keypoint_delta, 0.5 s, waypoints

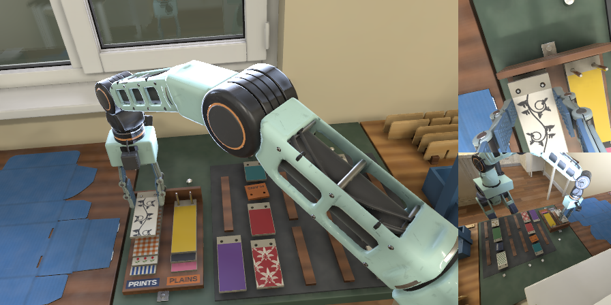R -230 616 622, -1 100 -1, 100 1 7, 55. Camera 703, -3 62 78, 100 5 0

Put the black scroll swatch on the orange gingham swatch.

R500526500509500501491500499
